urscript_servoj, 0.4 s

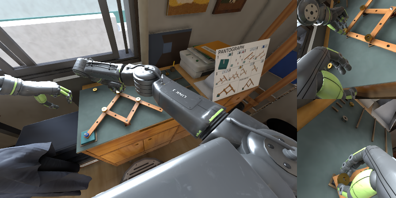R joints 85 -14 -91 38 62 -116 138, 554 -7 57, 0 -1 -100, 0 -100 1, 18, tips 15 28 124, 24 60 125, 7 62 125, -10 43 56, -22 42 51. L joints 92 62 -87 95 115 -65 -41, 488 244 133, 0 0 -100, -34 94 0, 36, tips 14 -22 124, 23 -73 126, 6 -72 125, -10 -40 66, -21 -39 60. Torso joints 357. Base. Head -21 51. Camera 94 -25 500, 58 -23 -78, -36 -93 0
servoj([1.4905, -0.2477, -1.5806, 0.6628, 1.0908, -2.0187, 2.4014]) # right
rq_move(207) # right
set_thumb([0.015, 0.028, 0.124]) # right
set_index([0.024, 0.060, 0.125]) # right
set_middle([0.007, 0.062, 0.125]) # right
set_ring([-0.010, 0.043, 0.056]) # right
set_little([-0.022, 0.042, 0.051]) # right
servoj([1.6135, 1.0764, -1.5196, 1.6527, 2.0058, -1.1430, -0.7162]) # left
rq_move(160) # left
set_thumb([0.014, -0.022, 0.124]) # left
set_index([0.023, -0.073, 0.126]) # left
set_middle([0.006, -0.072, 0.125]) # left
set_ring([-0.010, -0.040, 0.066]) # left
set_little([-0.021, -0.039, 0.060]) # left
set_torso([0.357])
set_base([0.000, 0.000, 0.0000])
set_head([-0.3724, 0.8902])

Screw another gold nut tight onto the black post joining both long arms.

servoj([1.4941, -0.2119, -1.5824, 0.7470, 1.0815, -2.0059, 2.3741]) # right
rq_move(182) # right
set_thumb([0.015, 0.022, 0.124]) # right
set_index([0.024, 0.066, 0.126]) # right
set_middle([0.006, 0.068, 0.126]) # right
set_ring([-0.011, 0.043, 0.056]) # right
set_thumb([0.015, -0.022, 0.124]) # left
set_head([-0.3704, 0.8906])
